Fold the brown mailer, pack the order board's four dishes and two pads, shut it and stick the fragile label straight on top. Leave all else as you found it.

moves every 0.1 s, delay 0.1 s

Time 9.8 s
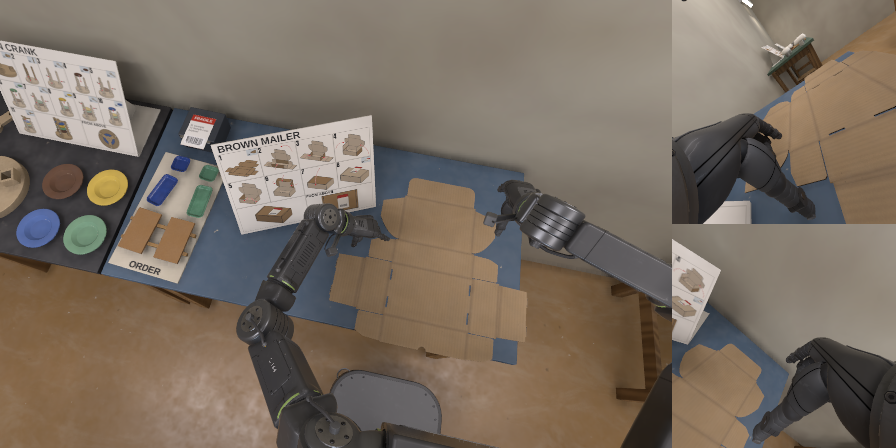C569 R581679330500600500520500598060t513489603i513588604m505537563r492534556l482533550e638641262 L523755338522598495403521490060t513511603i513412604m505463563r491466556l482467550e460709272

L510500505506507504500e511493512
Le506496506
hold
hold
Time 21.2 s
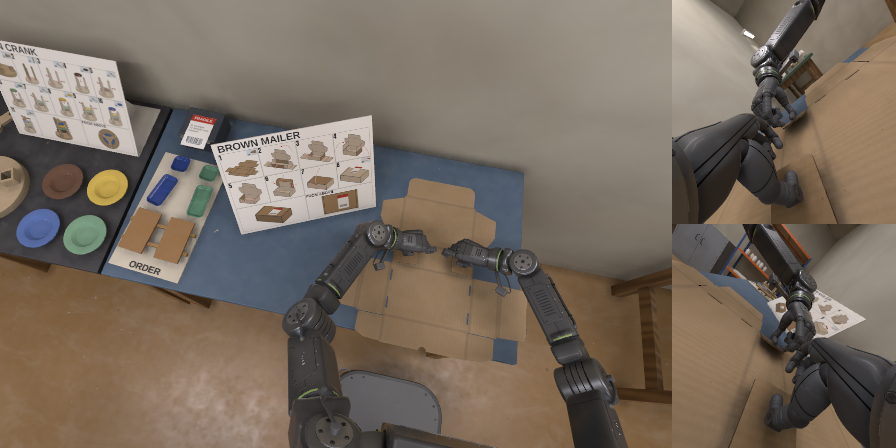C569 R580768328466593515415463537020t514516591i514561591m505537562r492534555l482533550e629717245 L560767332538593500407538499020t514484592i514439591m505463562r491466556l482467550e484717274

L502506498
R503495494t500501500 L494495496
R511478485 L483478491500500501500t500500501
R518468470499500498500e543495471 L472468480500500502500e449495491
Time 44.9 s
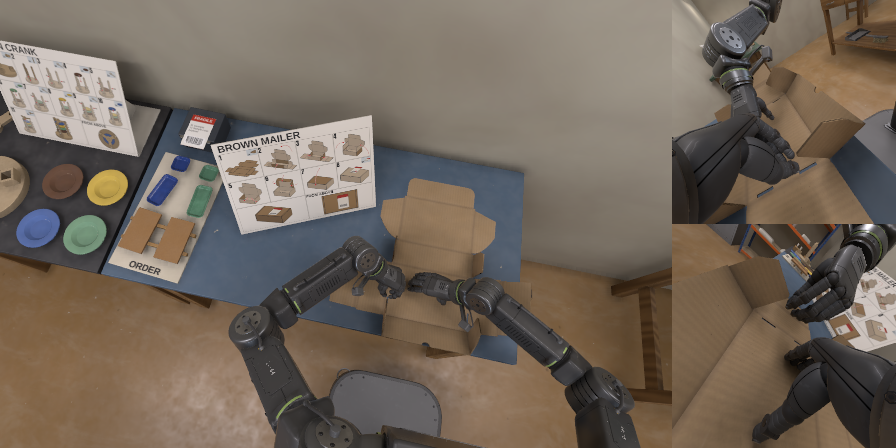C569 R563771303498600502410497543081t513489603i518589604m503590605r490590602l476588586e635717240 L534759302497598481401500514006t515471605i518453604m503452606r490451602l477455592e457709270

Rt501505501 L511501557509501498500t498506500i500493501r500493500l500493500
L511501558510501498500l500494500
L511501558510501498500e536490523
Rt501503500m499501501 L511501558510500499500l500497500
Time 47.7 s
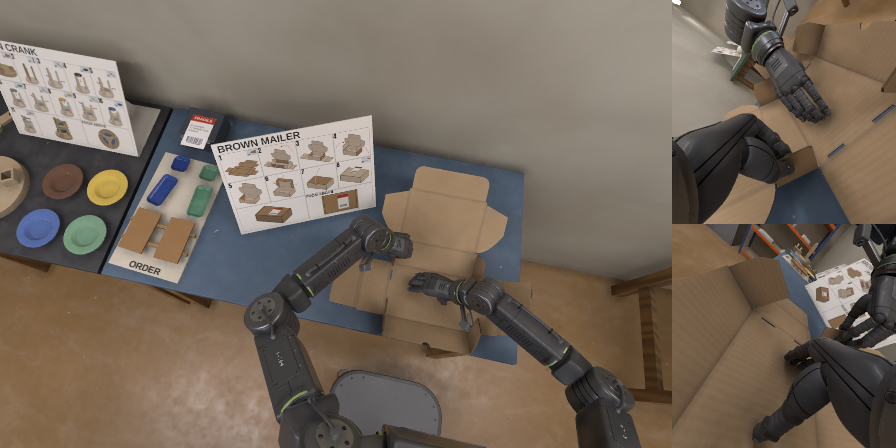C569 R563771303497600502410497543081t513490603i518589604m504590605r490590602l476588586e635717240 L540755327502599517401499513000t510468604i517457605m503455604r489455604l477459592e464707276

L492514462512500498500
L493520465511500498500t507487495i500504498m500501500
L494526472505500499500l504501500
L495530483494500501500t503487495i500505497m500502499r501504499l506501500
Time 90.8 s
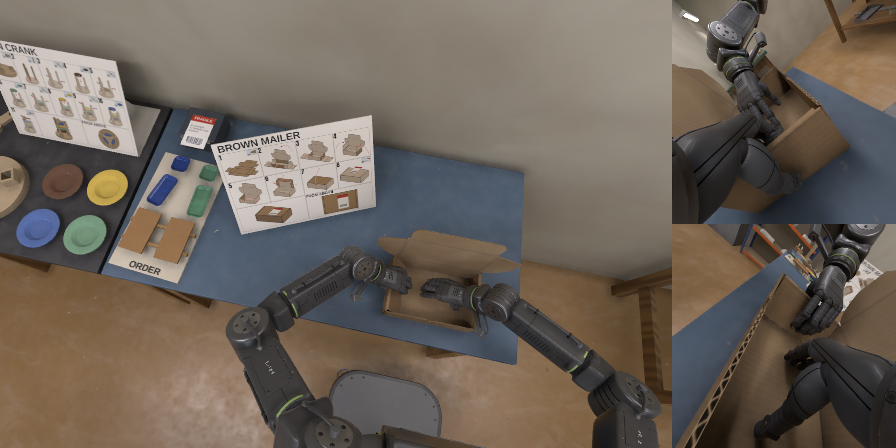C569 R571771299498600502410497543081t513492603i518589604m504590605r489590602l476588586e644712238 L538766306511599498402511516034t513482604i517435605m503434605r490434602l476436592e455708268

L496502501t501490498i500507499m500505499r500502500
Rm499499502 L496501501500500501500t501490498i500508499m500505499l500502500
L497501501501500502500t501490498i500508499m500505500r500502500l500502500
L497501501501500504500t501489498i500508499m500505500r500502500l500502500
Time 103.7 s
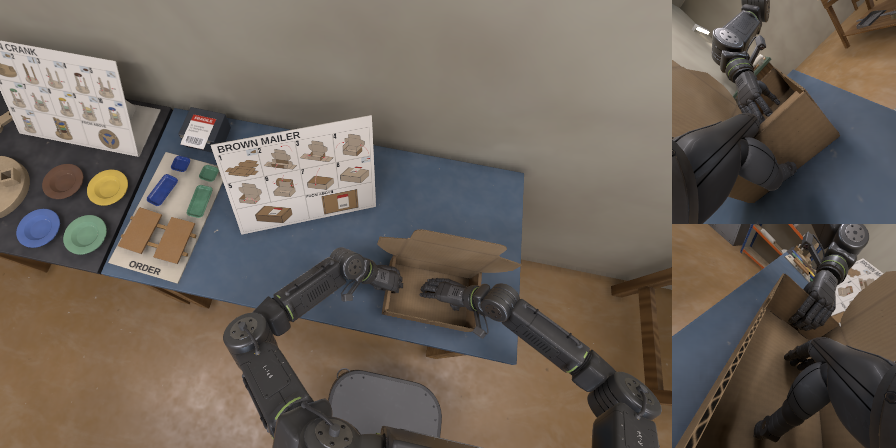C569 R571771299498600502410497542081t513492603i518589604m503590605r489590602l476588586e643712238 L535769307518598498403518517006t513469602i516452603m503450603r489450601l477447591e454710266

hold
hold
hold
Rm500497501
hold
hold
Rt502502500m501497502
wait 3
L501508499499499502500
L502511499499499505500
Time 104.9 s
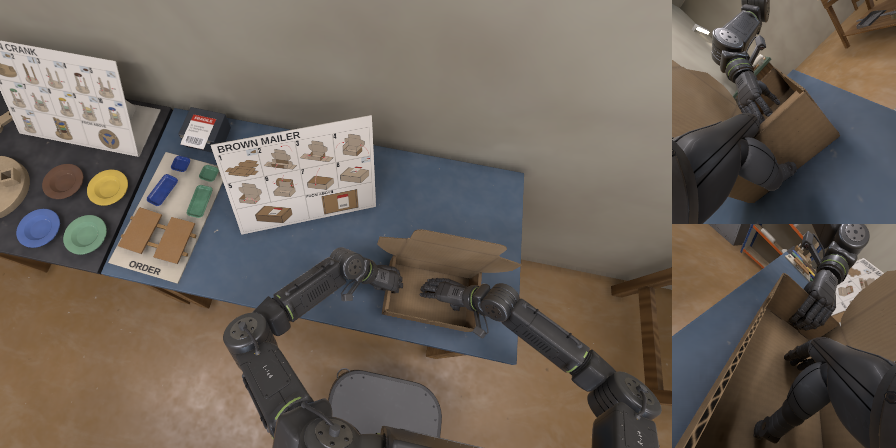C569 R571771299498600502410498543081t513492602i518589604m503590605r489590602l476588586e643712238 L535769307518598498403518517005t513469602i516452603m503451603r489450601l477447591e454710266

L502511499499499505500
L502511499499499504500i501514493m500506497
hold
Li500514494
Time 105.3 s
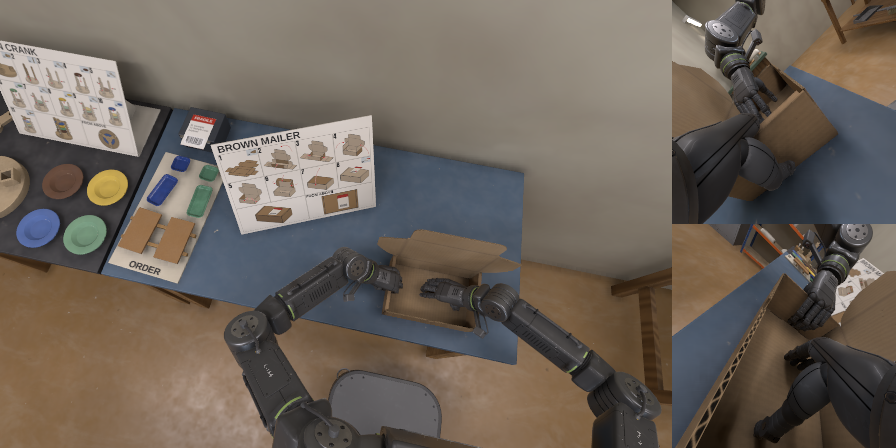C569 R571771299498600502410498543081t513492602i518589604m503590605r489590602l476588586e643712238 L535769307512599499402512517004t513467602i517452603m503451603r489450601l477448591e454709267

L502509499i497513494m501505498
hold
hold
hold
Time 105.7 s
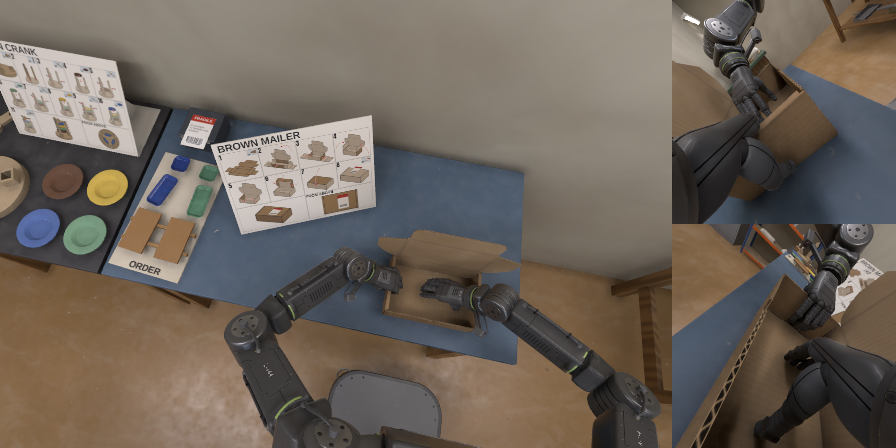C569 R571771299498600502410498543081t513492602i518589604m503590605r489590602l476588586e643712238 L535769307512599499402512516004t513467601i517452603m504451603r489450601l477448591e454709267

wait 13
Rm501498502
hold
Rm501498503
hold
Rt501501500 L502508500499499499500t503480491i501509497m500503499r500502500
L502505500499499498500t500496499i500502500m500501500r500501500
Rm501498501 L502500500499499497500t500501500i500499500m500499500r500499500l500499500
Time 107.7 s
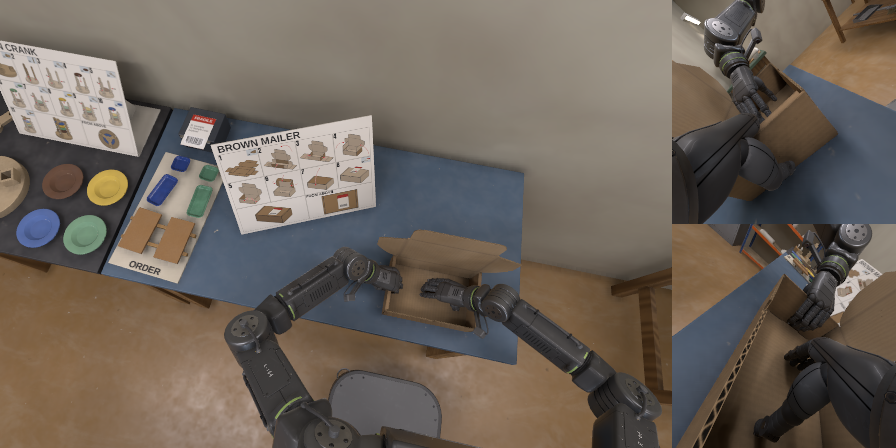C569 R571770299498600502410497543081t514493602i518589604m503589606r489590602l476588586e644712238 L535769307512599499402512516004t512468602i517452603m504451603r489450601l477448591e454709267

L501493500499500496500t500501500i499498500m500498500r500498500l500498500e495497500
L500485500498500495500t500500499i499497500m500497500r500497500l500497500e493494500
L499477500499500495500t500500499i500497500m500497500r500497500l500497500
Rm499499501 L498473500499500495500t500508500i500491501m500492501r500492500l500491500
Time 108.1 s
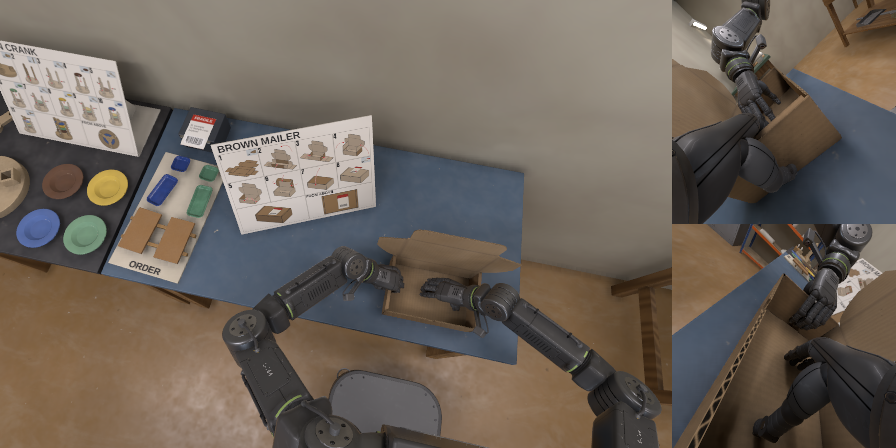C569 R571771299498600502410497543081t515492602i518589604m504589605r489590602l476588586e644712238 L535767307516599497403516516011t512472602i516449604m504448603r489448601l477445591e453709267

Rt499501500 L497472501499500495500t501515501i501487501m500488501r500489501l500489500
L496472502499500495500t501514502i501489501m500489501r500489501
L495472503499500496500t500508502m500493501l500494500
L493475504499500496500i501497501
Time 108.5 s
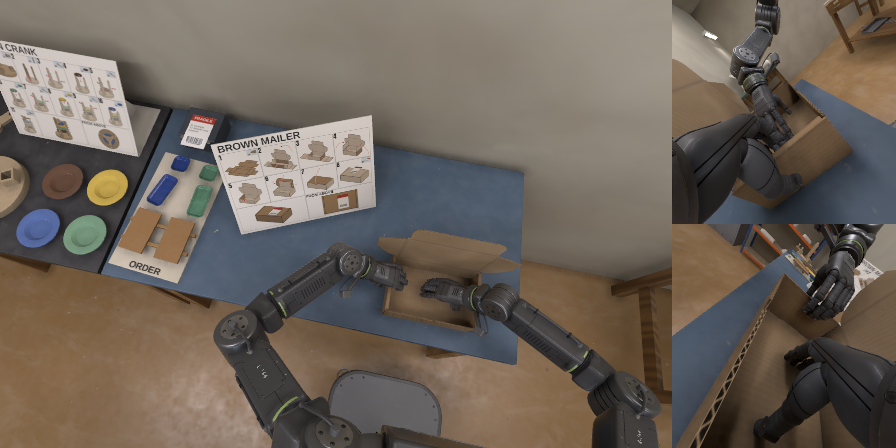C569 R571771299498600501410498543081t514493602i518589604m504590605r489590602l476588586e644712238 L534757307521598497404522516036t513485604i517437605m504436604r489436602l477435591e450706266

L487483506499500496500
L484493507
Rt499501500m499498502 L487502505
L492508503
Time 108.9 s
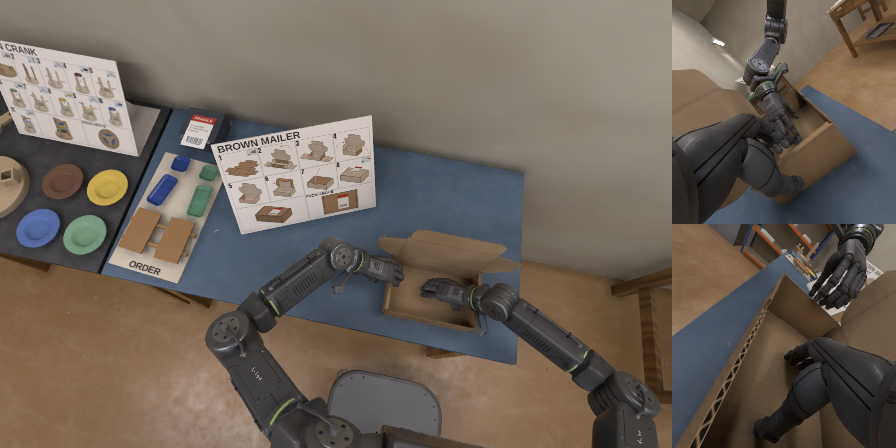C569 R571771299498600501410498543081t514493602i518589604m504590605r489590602l476588586e644712238 L531752308525597496404525515039t512487605i518435606m504435605r489434602l477432591e447703265

L497510501
L499511501
L499513500m499501501
L499514500
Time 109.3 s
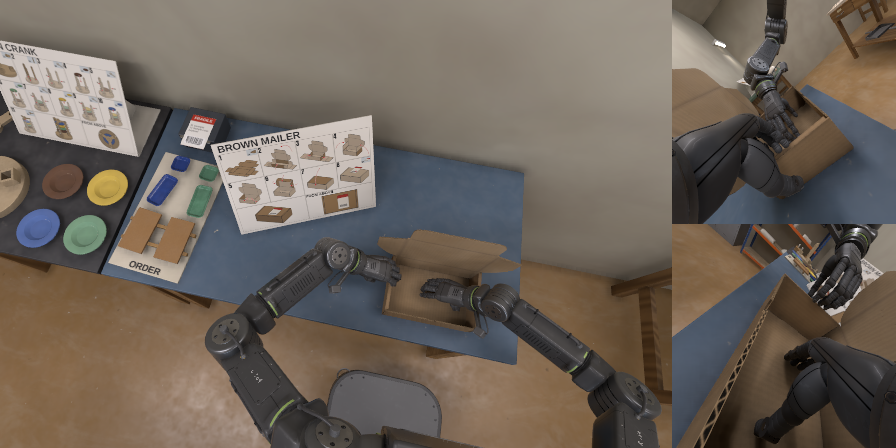C569 R571771299498600502410497543081t513493602i518589604m503590605r489590602l476588586e643712238 L529753309526596496405527516041t512487605i518434606m504434604r489434602l477432591e446704265

L499514500
hold
L499512501499500502500i500503500m499502503
Rm501497502 Lm500503503
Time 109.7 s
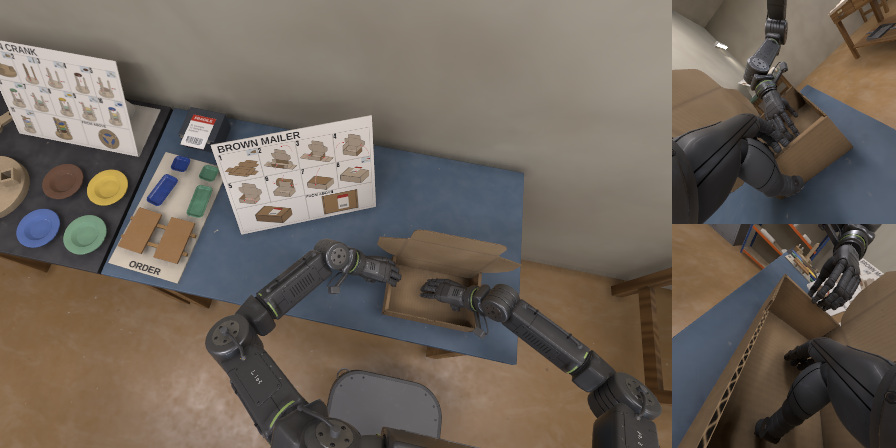C569 R571771298498600502410497543081t513493602i518589604m502590605r489590602l476588586e643712238 L529754309528596497405528516041t512487605i518432606m503433603r489434602l477432591e447704264

hold
Li500504500m500504504
Li500505499
Lm499504504
Rm502497501
Li500504500
Lm499504503
hold
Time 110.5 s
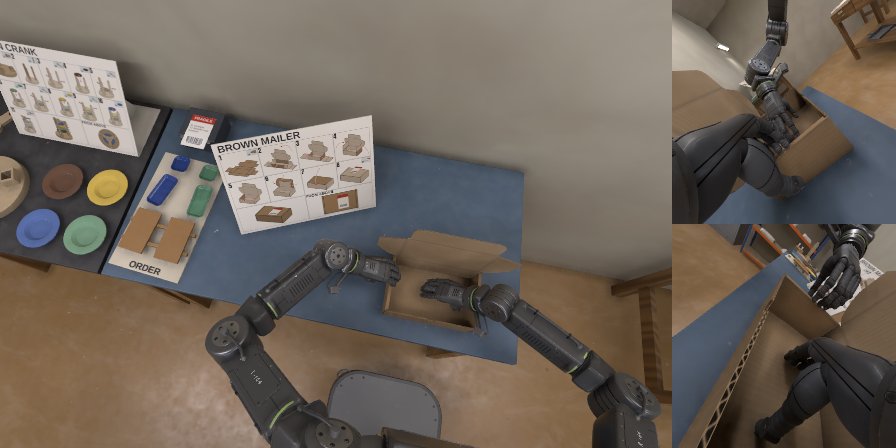C569 R571771299498600502410498543081t513493602i518589604m503590605r489590602l476588586e643712238 L529754309529596497406529516040t512487605i517435605m503433605r489434602l477432591e447705264

Rm502496502 Lm499505503
hold
hold
Li501502500
hold
hold
Li500502500
Lm500505503
hold
Rm502495503
Li500501500
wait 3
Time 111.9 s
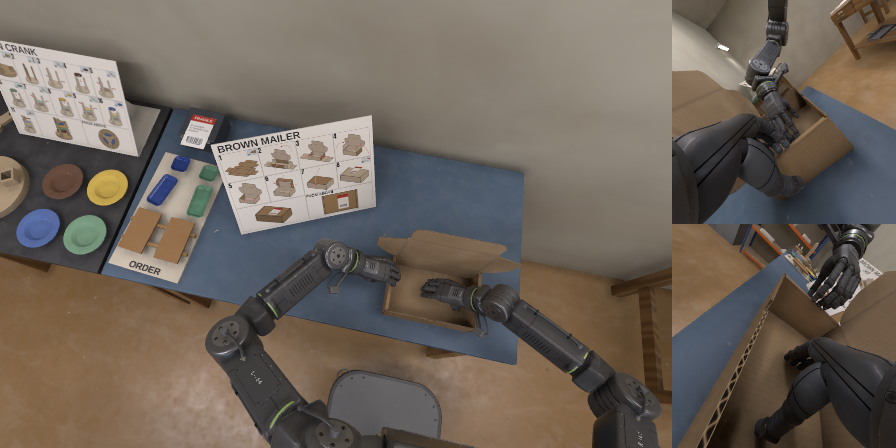C569 R571771299498600502410497543081t513493602i518589604m503590606r489590602l476588586e643712238 L529754309529596497406529516040t512487605i517435605m503434605r489434602l477432591e447705264

hold
Li499501500m499506503
Rm502495501
hold
hold
Rm503494502
hold
Li501501500
Lm499506502
Li501500500
hold
Lm500506502
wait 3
Li499500500m499506501
hold
hold
Rm502493502
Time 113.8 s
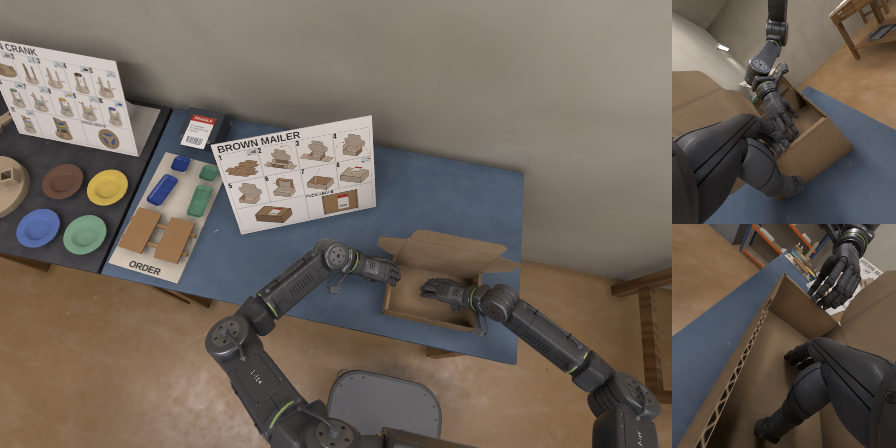C569 R571771299498600502410498543081t514493602i518589604m503590605r489590602l476588586e643712238 L529754309529596497406529516040t512487605i518435605m503434605r489434602l477432591e447705264

hold
hold
hold
hold
Lm500507502
Li501501500
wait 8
Li499500500
hold
hold
Rm502492503 Lm499508502
hold
Lm499508503
hold
Rm502492502
Li501500500
Lm500507502
hold
hold
hold
hold
Rm502492501 Lm500507501
hold
hold
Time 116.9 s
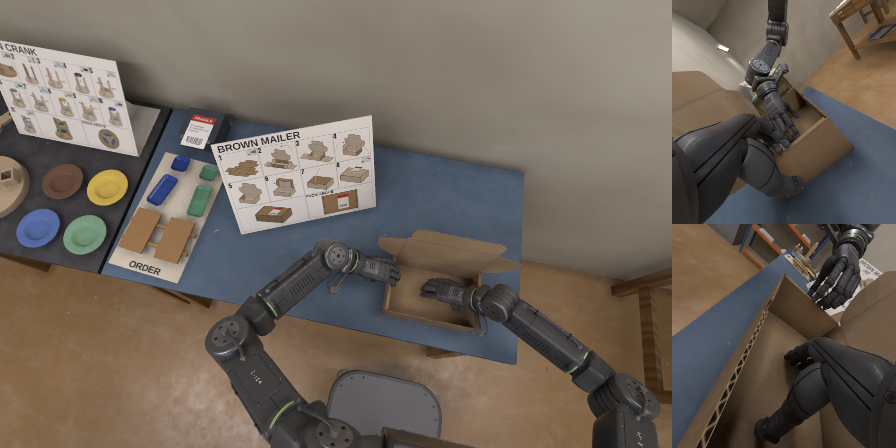C569 R571771299498600502410497543081t513493602i518589604m503590605r489590602l476588586e643712238 L529754309529596497406529516040t512487605i518435605m503434605r489434602l477432591e447704264

hold
Li499501501
hold
Rt499501501m502492503
Li500501500
hold
Rt499501500 Lm499508502
Rm502493502
Li500501499
hold
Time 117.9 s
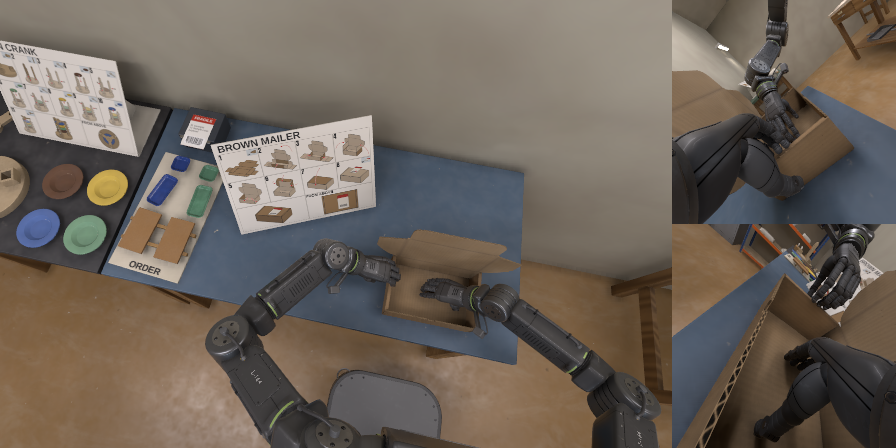C569 R571771299498600502410498543081t513493603i518589604m503590605r489590602l476588586e643712238 L529754309529596497406529516040t512487605i517435605m503434605r489434602l477432591e447705264

hold
hold
hold
hold
hold
Lm500507501
hold
Li500500501
hold
hold
Li500501500
hold
hold
hold
Lm499508502
Li501501499
hold
L499513501m500508502
Li500501500
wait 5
Li499501501
Rm502493501
hold
hold
hold
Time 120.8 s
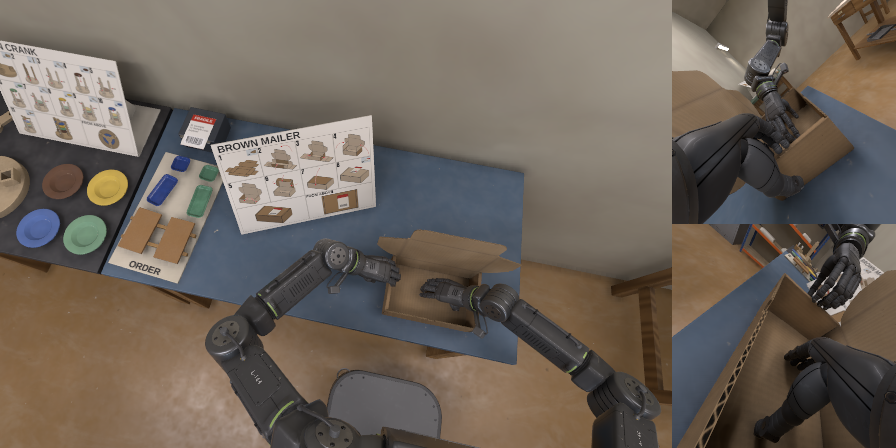C569 R571771299498600502410498543081t513493602i518589604m503590605r489590602l476588586e643712238 L530754309529596497406529516040t512487605i517435606m503434605r489434602l477432591e447705264

Rm502493502
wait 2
Rm502493503 Li500501499m500508502
hold
R501507499 L500512501
R501492499 L501504500
R501472499t498506503i500498501m501493501r500498500l500499501 L503494500
R502448498t500514503i500493501m500491500r500492500l501494503 L507491500502499507500
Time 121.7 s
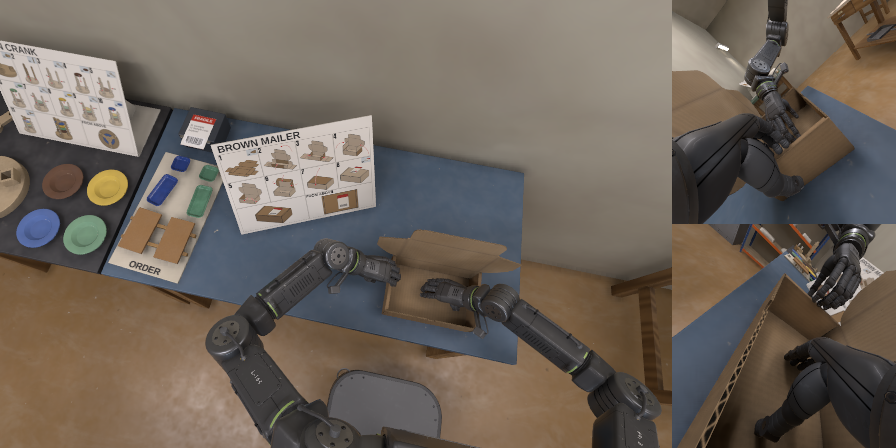C569 R571770298498600501410498543081t513493603i518589604m504590606r489590602l476588586e644712238 L530753309528596497405529516039t512487605i517435605m504435605r489434602l477432591e447704264

R506430496t500516501i500488501m499492498r500489500l501491504e520471507 L512492498506499510500i500499501m499505501
R518427491499502500500t501510500i500488500m499491499r500489500e528467499 L515496496509499513500m499501500
R532431487498506502500t500506499i500489500m500489500r500489500l500494503e534465488 L515502495510499514500m500496499e507493513
R550447484497512504500t500508500i500488500m500488500r500489500l500491502 L513509496511499514500m500494498
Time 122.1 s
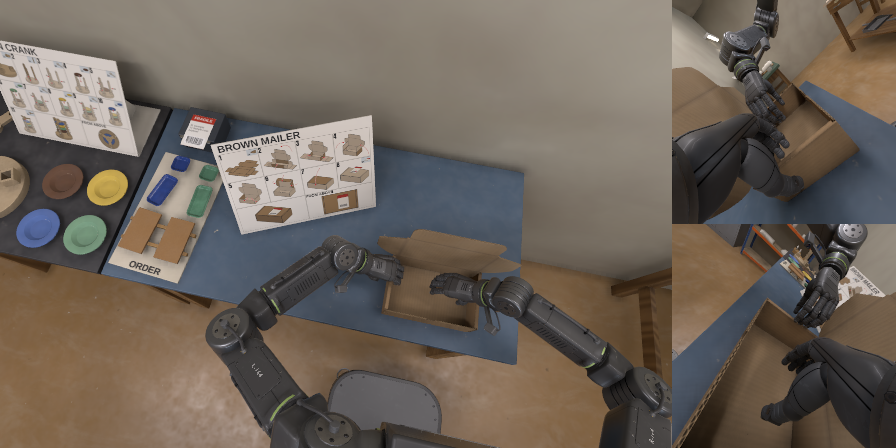C569 R573752298500600500410500543056t513508605i518577605m504577605r490579602l477580589e650705239 L532752309519598501403519516036t512487605i517434606m503441607r489434602l477432591e447703267

R565464483495517505500t500510500i500488500m500488500r500489500l500487502 L510516496511499514500t500497500i500503500m500502499r500503500l500504500
R575477481494520506500t500505500i500489500m500490500r500488500l500486501 L507522497508499510500t500495500i500506500m500504499r500505500l500506500
R580485481494522507500t500506499i500497500m500498500r500492500l500492500 L503526498t500495500i500506500m500506500r500505500l500506500
R582488480494522507500t500499500i500499500m500498500r500499500l500501500 L501521498t500495500i500507500m500506500r500505500l500506500
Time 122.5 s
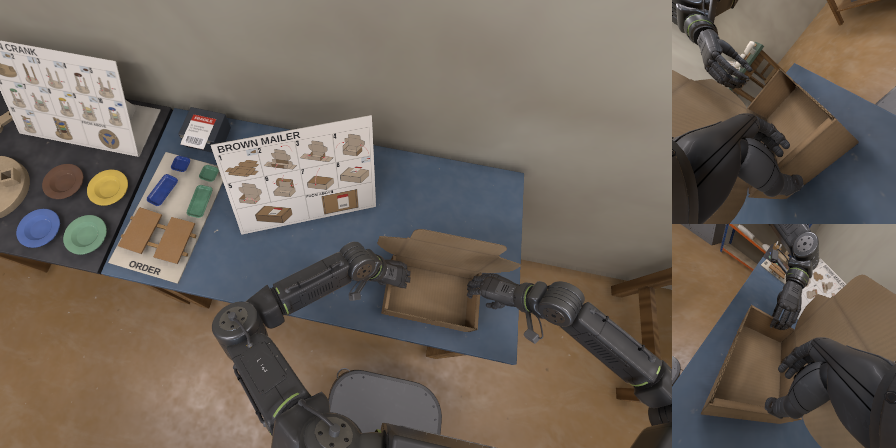C569 R591738293495600497418497557034t513517605i518563605m504563606r490565603l477566592e663694227 L535756309504599512401502516033t512484605i517437606m503440606r489437602l477436591e450702270

R582489481494522507500t500501500i500498500m500498500r500498500l500498500 L500513498501500501500t500495500i500507500m500506500r500505500l500505500
R582489485494522507500t501508498i500493499m500495499 Lt500495500i500507500m500506500r500505500l500505500
R583489491494523508500t500502500i500498500m500499500 L499502499t500495500i500507500m500506500r500505500l500505500
R583490501495523509500m499500500 L499501500t500495500i500507500m500506500r500506500l500505500
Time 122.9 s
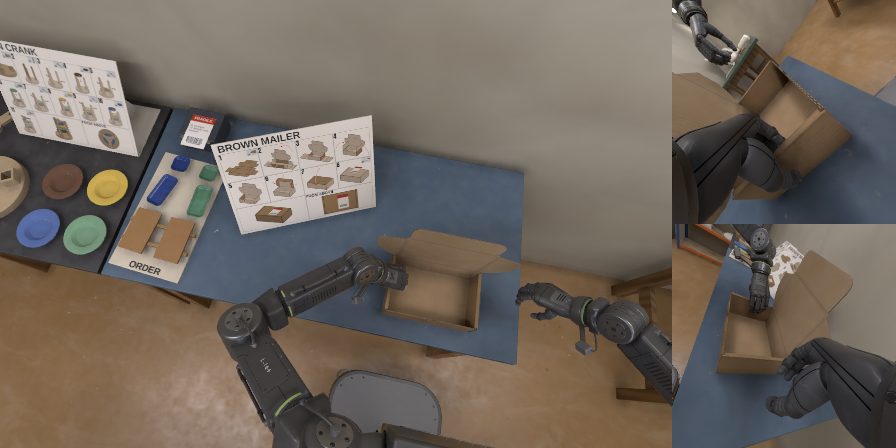C569 R618734288485599492435496576028t513519604i518560605m504560605r490561603l477563592e672682208 L536761308502599513401500516020t512479605i517446606m503447606r489443602l476443591e451704269

R582490511496522511500m500501500 Lt500495500i500507500m500506500r500506500l501505500
R581491518497522512500t500498500 Lt500495499i500508499m500506499r500506500l501505500
R580491523497522512500 Lt500499500i500502500m500496499r500499500l500499500
R579491525497522512500e497509516 Lt500505500i500488500m500486500r500492500l500492500
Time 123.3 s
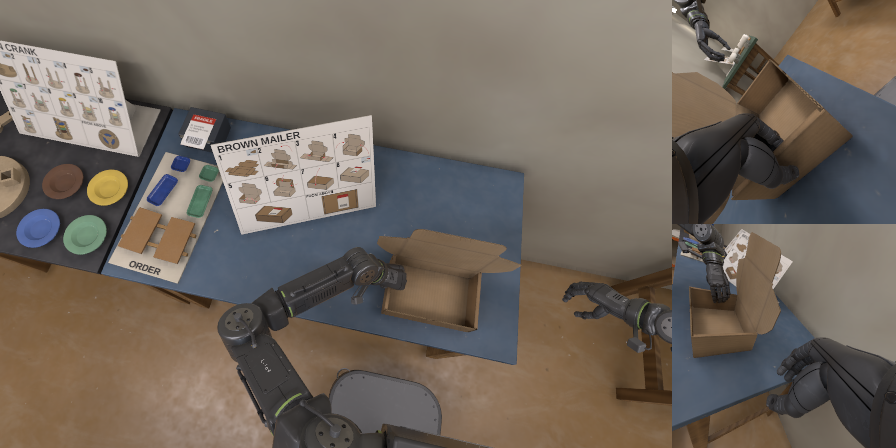C569 R644730290471595493456494590028t513520605i518560605m503560605r490560603l477562592e674676201 L536761308502599513401500516008t512474605i517453606m503453606r489450602l477449592e451704269

R578491525498522512500e496513525 Lt500512499i500479498m500481498r500486500l499487500
R578491526498522512500e494514535 Lt500514499i500481498m501485499l500489500
R575492525498521512500 Lt500509500i500490499m501493500r500491500l500491500
R554495518498516509500
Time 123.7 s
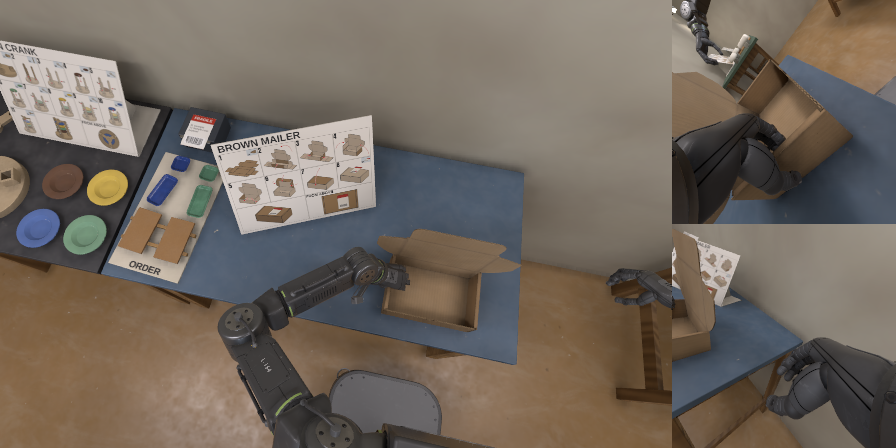C569 R670727299456590499481492598029t513519604i518560605m504560605r490560603l477562592e673680208 L536761309502599514401500516034t512483604i517437605m503436604r489438602l476438592e451704269

R529497510
hold
Lt500499500
hold
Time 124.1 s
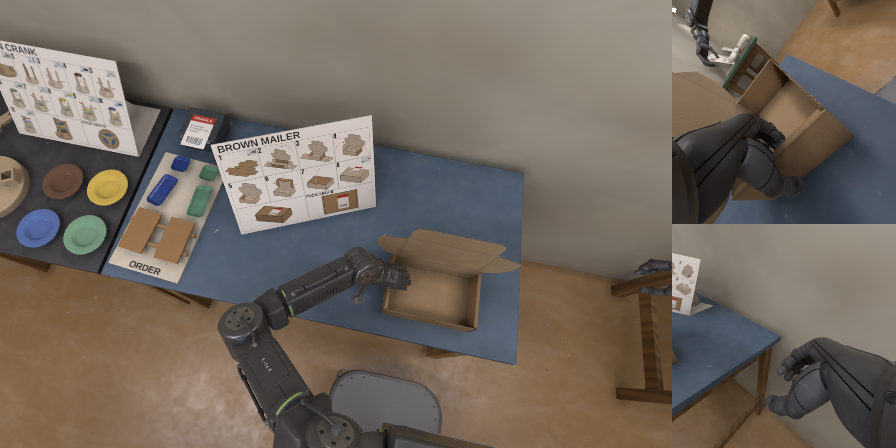C569 R684726304449586504495493600029t513519604i518560605m504560605r490560603l477562592e671682217 L536762309502599513401500516041t512487605i517434605m504434605r489434602l477433592e451704269

hold
hold
hold
R497499499 L499499498
R497499499 L498499498
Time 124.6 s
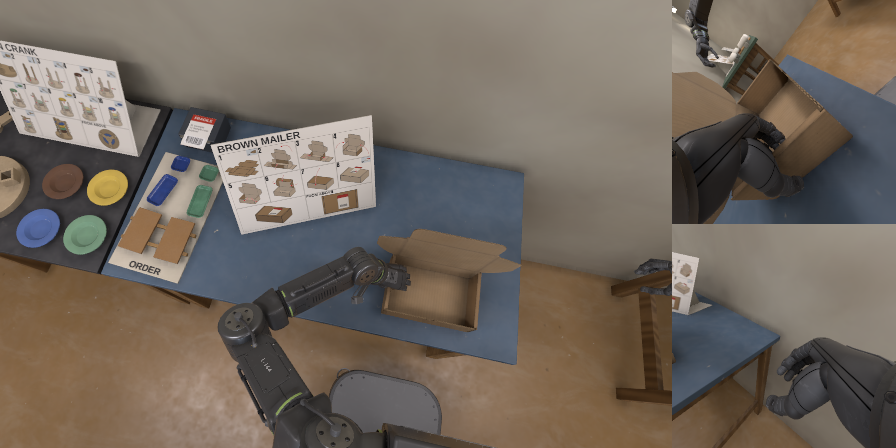C569 R684726304449586504495493600029t513519604i518560605m504560605r490560603l477562592e671682217 L536762309502599513401500516040t512487605i517434605m504434605r489434602l477433592e451704269

hold
hold
hold
Lt500497500i500502501m500503500r500503500l500503500
Lt500495500i500505501m500505500r500506500l500505500
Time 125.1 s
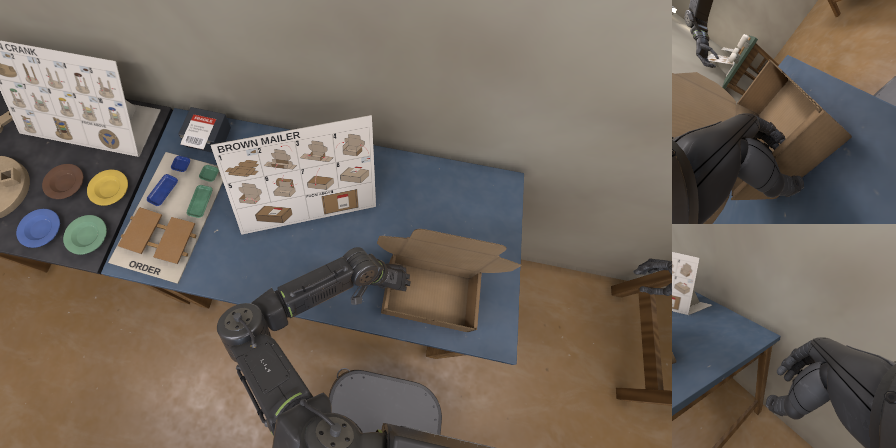C569 R683726304450586503495493600029t513519604i518560605m504560605r490560603l477562592e671682217 L536761308502599513401500516040t512487605i517434605m504434605r489434602l477433592e451704269

Lt500495500i500505500m500505500l500505500
Lt500495500i500506500m500505500r500506500l500505500
Lt500495500i500507500m500505500r500506500l500505500
Lt500495500m500505500r500506500l500505500
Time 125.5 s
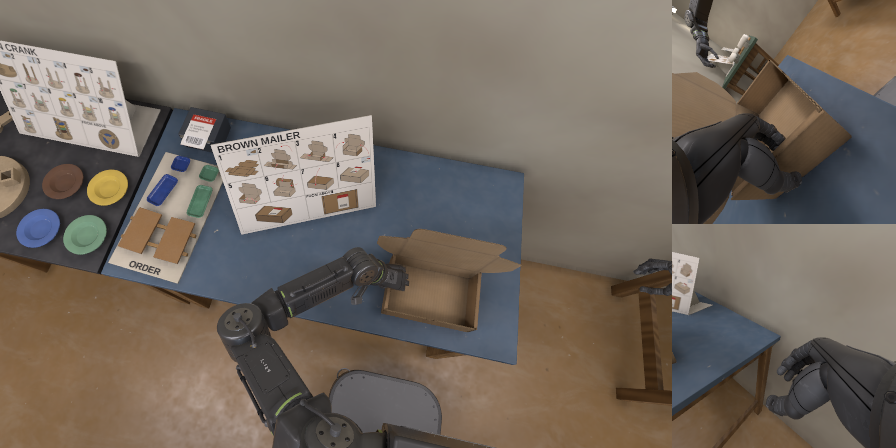C569 R683726304450586503495493600029t513519604i518560605m504560605r490560603l477562592e671682217 L536761308502599513401500516028t512481605i517440606m504441605r489441603l476439592e451704269

Lt500495500i500507500m500505500r500506500l500505500
Lt500495500i500507500m500505500r500506500l501505500
Lt500495500i500507500m500505500r500506500l501505500
Lt500495500i500507500m500506500r500506500l500505500
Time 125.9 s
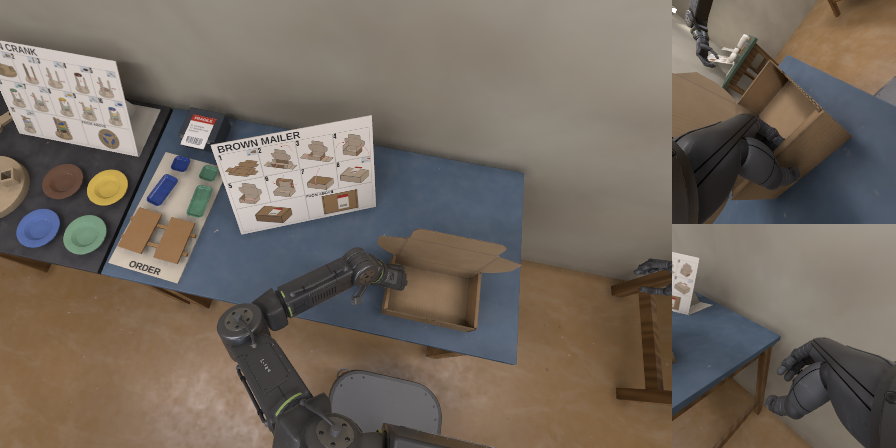C569 R683726304450586503495493600029t513519604i518560605m504560605r490560603l477562592e671682217 L536761308502599513401500516015t513475605i517449606m504447606r489449603l477446592e451704269

Lt500495500i500507500m500506500r500506500l500505500
Lt500500499i500507499m500506499r500506499l500505500
Li500503499m500506500r501501499l500505500
Lt500496499i500503499m500502500r501502499l500506500
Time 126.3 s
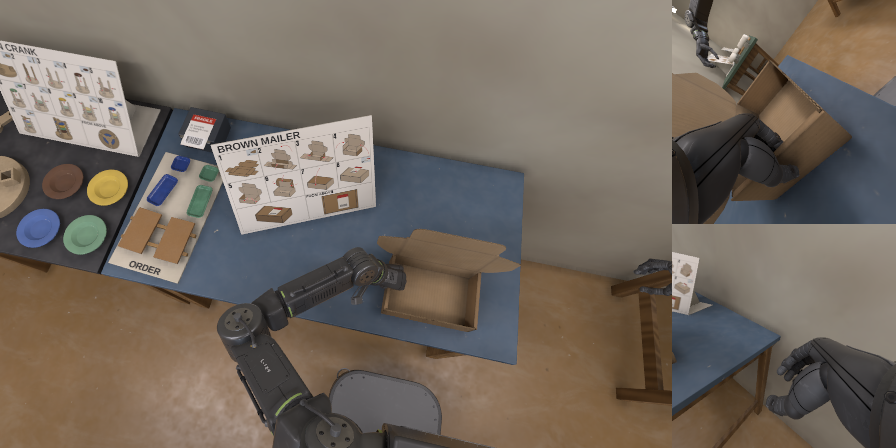C569 R683726304449586504495493600029t513519604i518560605m504560605r490560603l477562592e671682217 L536761308502599513401500516008t512475605i518455606m504454605r489454603l477452592e451704269

Lt501486497i500505498m500501499l500507500
Lt502478494i499509497m500502498r500502499
Lt503474490i499512495m500504497r500503499l501502499
L495500500i499514494m500505497l502503499
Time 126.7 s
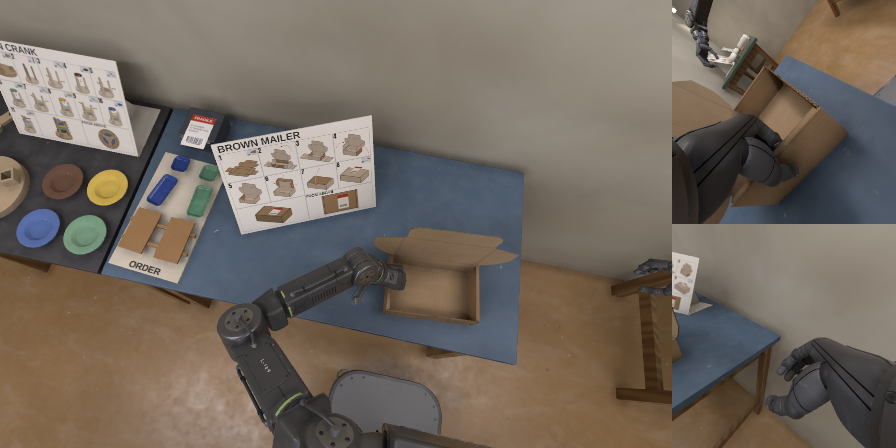C569 R683726304450586503495493600029t513519604i518560605m504560605r490560603l477562592e671682217 L536761308502599514401500516005t513472605i518454606m504454605r490455602l476457592e451704269

L491500501t501478491i498517493m500506497
L482499503l501501500
L474500504t498477491m500504498
L463500507
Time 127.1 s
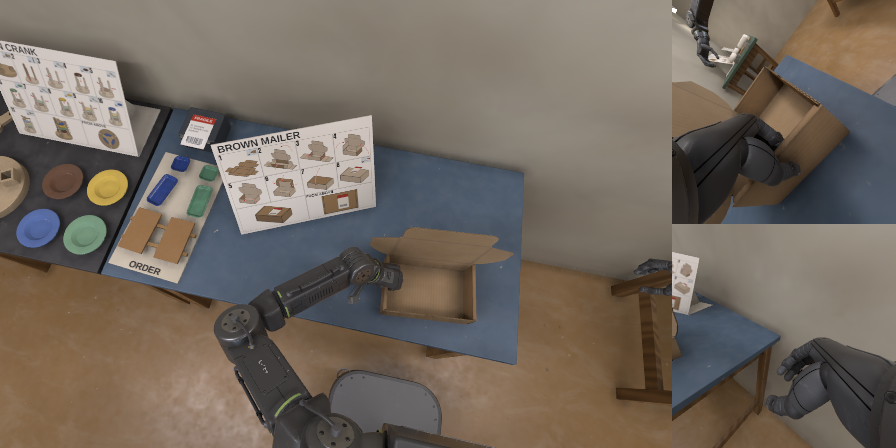C569 R683726304449586504495493600029t513519604i518560605m504560605r490560603l477562592e671682217 L532761309502599514401500516004t515473605i522456606m503456604r490456602l477457592e449703268

L454500508
L445500511
L438500512
L434500513
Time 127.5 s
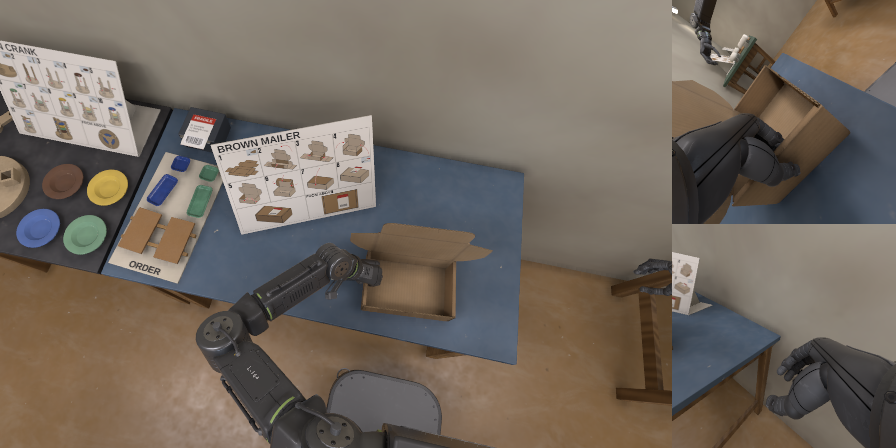C569 R683726304449586504495493600029t513519604i518560605m504560605r490560603l477562592e671682217 L518761312502599514401500516004t515473605i522456606m503456604r489456602l477457592e442699264

L432500513
L431500514t498476490r501502499l501502499
L431500514
L433500513
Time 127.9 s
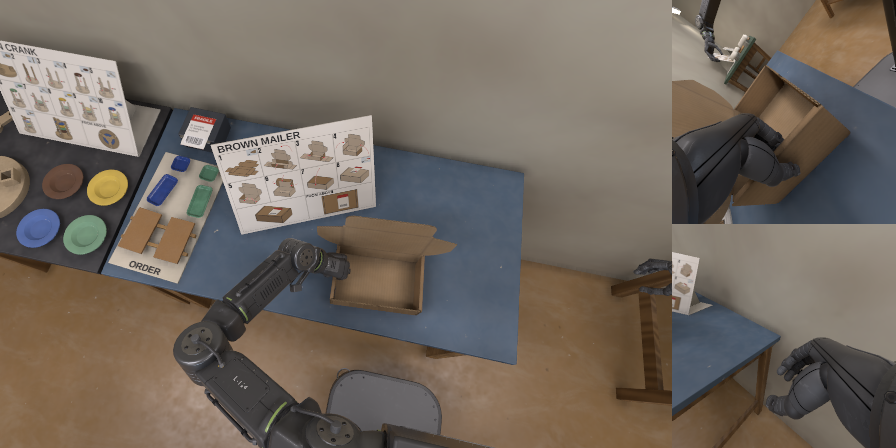C569 R683726304449586504495493600029t513519604i518560605m504560605r490560603l477562592e671683217 L496761316502599514401500516004t515473605i522456606m503456604r490456602l477457592e435693259

L435500512i494516492r500502499e491488494
L439499511
L444499511
L454499509i496515493l502502499
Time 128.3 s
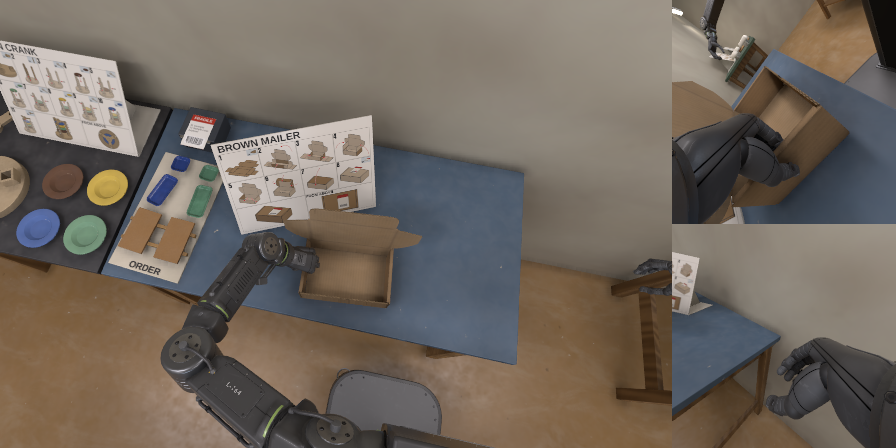C569 R683726304450586504495493600029t513519604i518560605m504560605r490560603l477562592e671683217 L475761320502599514401500516004t514473605i520456606m503456604r490456602l477457592e431689256

L463500507
L474499504
L483499503t498481493i496514495m501503499l501501499
L490499501t499492498i498505498m500501499r500501500l500501500
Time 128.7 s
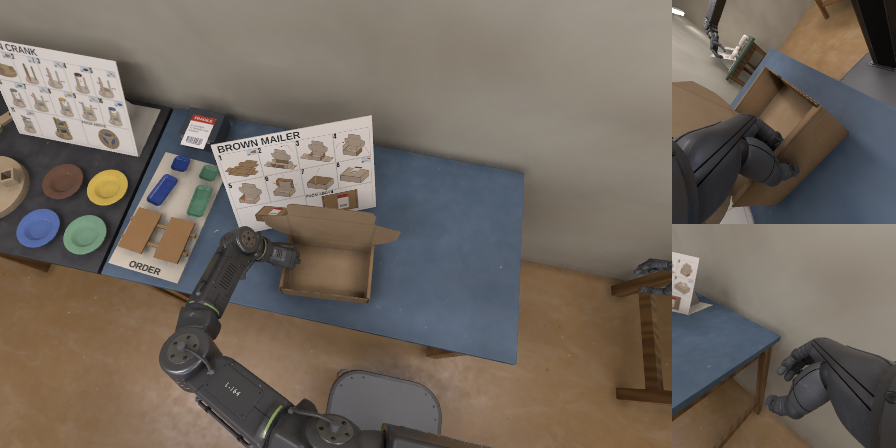C569 R683726304450586503495493600029t513519604i518560605m504560605r490560603l477562592e671683217 L463761322502599513401500516004t514473605i520456606m503456604r490456602l478457592e431689256

Lt500501500i501500500m500499500r500499500l500499500
Lt500501500i501499500
Lt500501500i501498500m500498500r500498500l500498500
L500500499t500502500i500498500m500497500r500497500l500497500
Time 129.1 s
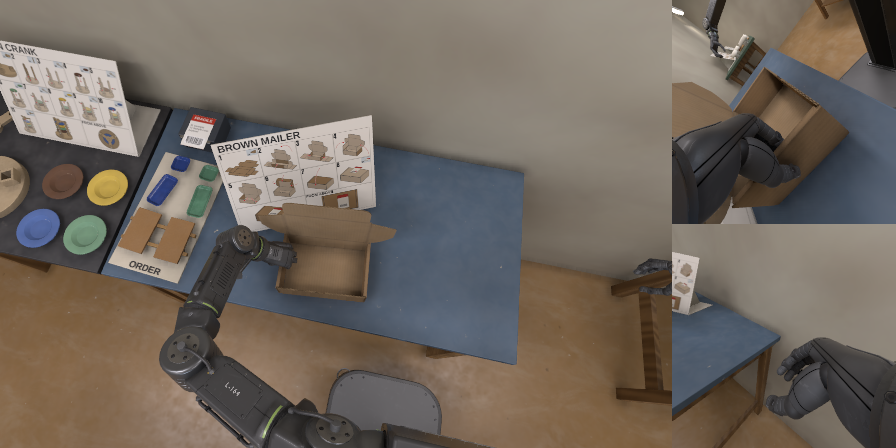C569 R683726304450586503495493600029t513519604i518560605m504560605r490560603l477562592e671683217 L462761323502599513401500516008t514475605i520454606m503454605r490455602l477456592e431689256

Lt500504499i501492500m500495500r500493500l500495500
Lt499508499i499487498m500489500r500489500l500486500
Lt499506499i499489499r500489500l500489500
Lt499502500i498494500
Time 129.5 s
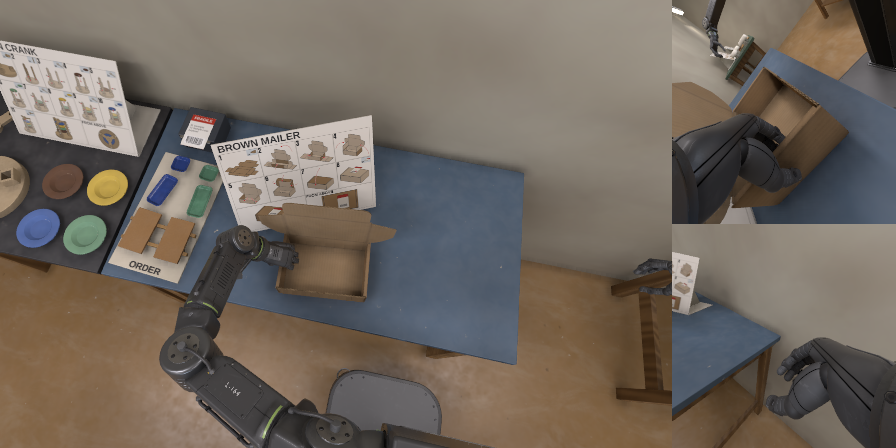C569 R683726304450586503495493600029t513519604i518560605m504560605r490560603l477562592e671683217 L462761323502599513401500516022t514480605i520445605m503446605r490446602l477447592e431689256

Li498499500m500497501l500495500
hold
hold
hold
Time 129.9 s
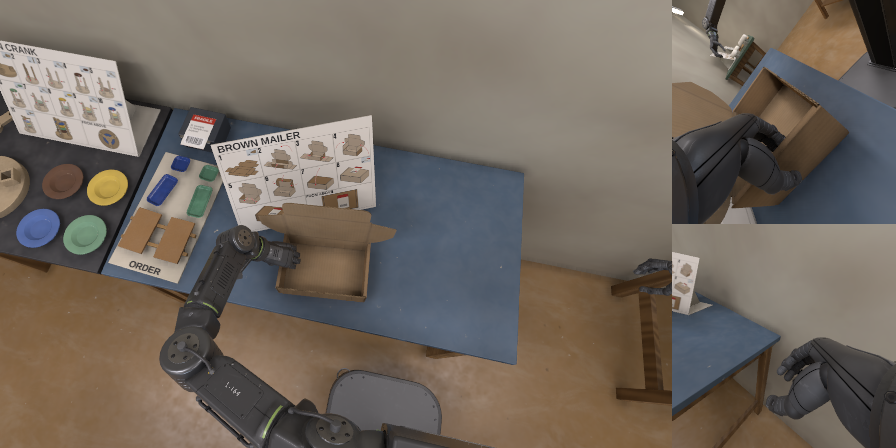C569 R683726304450586503495493600029t513519604i518560605m504560605r490560603l477562592e671683217 L462761323502599513401500516026t513480605i518442605m503441606r490441602l477440592e431689256

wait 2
L500497499
L502484498
L505467496
L512458491500501500500
L522456485t500501500i500498500m500499500r500498500l500498500
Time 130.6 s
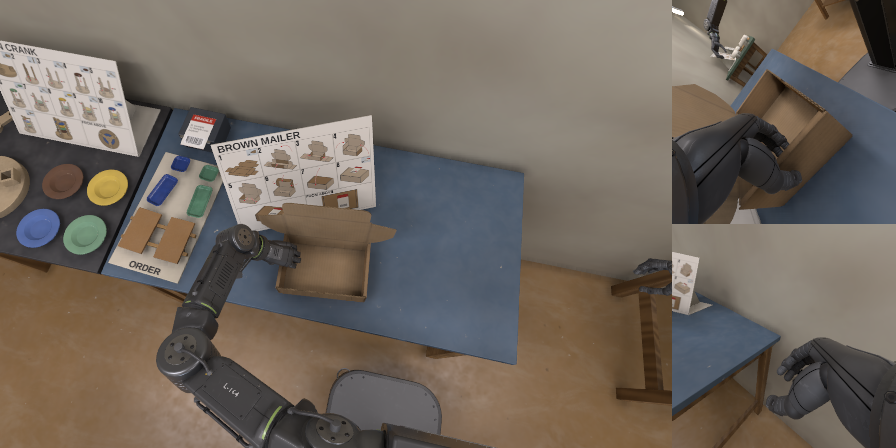C569 R683726305450586503495493600029t513519604i518560605m504560605r490560603l477562592e671683217 L462757323502599514401500516026t513480605i518442605m503441606r490441602l477440592e430687255

L531460480500503499500t500507500i500493500m500493500r500493500l500492500
L535465478500503499500t500512500i500487500m500487500r500488500l500487500
L527476482t500516500i500484500m500484500r500486501l500485498
L516487489t500517500i500483500m500483500r500484500l500486496
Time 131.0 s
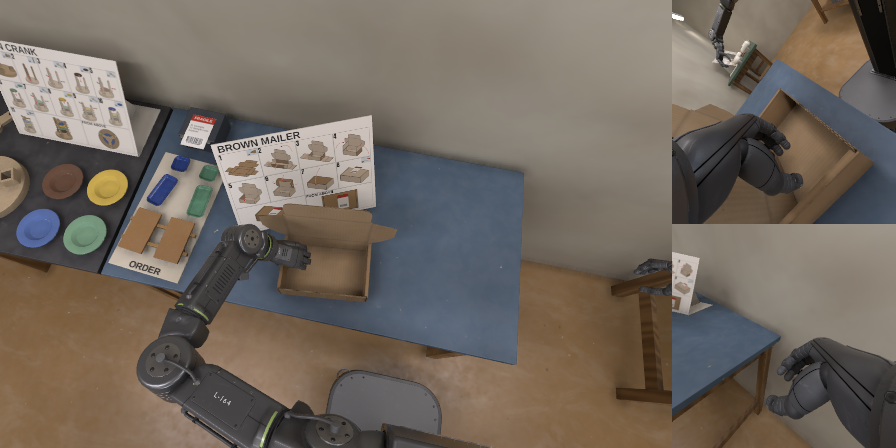C569 R683726304450586503495493600029t513519604i518560605m504560605r490560603l477562592e671683217 L471744317502599514402499518039t513486605i518435605m503435606r490435602l477432592e426679251

Lr500488500
hold
L500499499
hold
